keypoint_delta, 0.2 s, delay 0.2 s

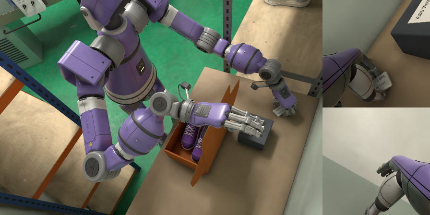R 80 607 255, 73 61 -29, 54 -79 -30, 96, tips 16 -12 123, 21 106 124, 4 106 125, -12 107 122. L 308 1047 507, 7 100 5, -55 0 84, 34, tips 16 -21 124, 21 -70 126, 4 -70 125, -13 -67 122. Base. Camera 1063, -20 85 48, 97 23 0

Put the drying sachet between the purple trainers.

R500500500t500501500i500499500m500500501r500499500 L492455499508501476500498511t500488498i500509498m500504499r500503499
